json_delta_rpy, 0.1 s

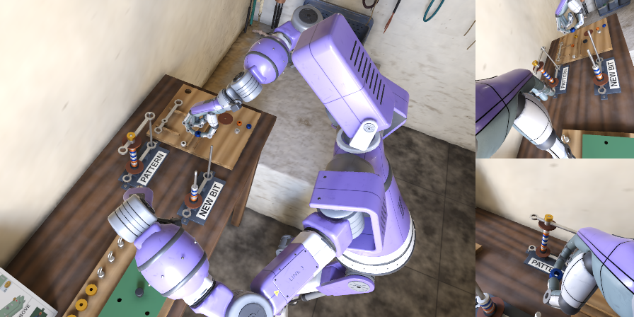R 486 -18 209, -2 37 -93, 100 4 0, 6, tips 18 31 106, 18 61 108, 7 44 65, -10 42 58. L 478 326 266, 0 0 -100, -47 88 0, 96, tips 15 12 123, 21 -106 124, 4 -106 125, -13 -107 122. Base. Camera 214 745 1156, 11 -61 -78, -93 -34 13

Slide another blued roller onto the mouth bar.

{"right": {"position": {"x": -10.5, "y": 20.4, "z": -0.1}, "rotation": {"roll": -0.1, "pitch": 0.2, "yaw": -0.6}, "grip": 0.00}}
